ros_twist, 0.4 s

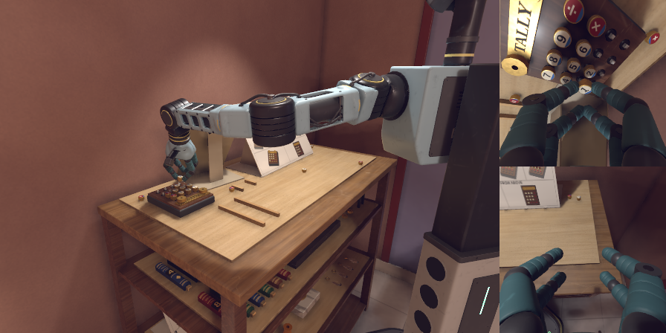R 481 -191 150, 65 46 -61, 58 -82 0, 49, tips 19 -32 131, 19 32 131, -19 32 131, -19 -32 131. L 315 690 94, 40 -1 -92, 39 91 16, 13, tips 18 18 130, 19 -12 131, -19 -4 131, -19 7 131. Base. Camera -587 682 418, 92 -21 -33, -23 -97 0

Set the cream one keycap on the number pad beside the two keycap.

right_twist: {linear: {x: 0.001, y: 0.000, z: 0.000}, angular: {x: 0.00, y: 0.00, z: 0.00}}
right_gripper: {position: 0.048}
right_thumb: {thumb_x: 0.000, thumb_y: 0.000, thumb_z: 0.000}
right_index: {index_x: 0.000, index_y: 0.000, index_z: 0.000}
right_middle: {middle_x: 0.000, middle_y: 0.000, middle_z: 0.000}
right_ring: {ring_x: 0.000, ring_y: 0.000, ring_z: 0.000}
left_twist: {linear: {x: 0.032, y: -0.005, z: -0.017}, angular: {x: -0.25, y: -0.05, z: 0.36}}
left_gripper: {position: 0.000}
left_thumb: {thumb_x: 0.000, thumb_y: 0.000, thumb_z: 0.000}
left_index: {index_x: -0.003, index_y: -0.003, index_z: 0.000}
left_middle: {middle_x: 0.000, middle_y: -0.003, middle_z: 0.002}
left_ring: {ring_x: 0.000, ring_y: 0.000, ring_z: 0.000}
cmd_vel: {linear: {x: 0.000, y: 0.000}, angular: {z: 0.000}}
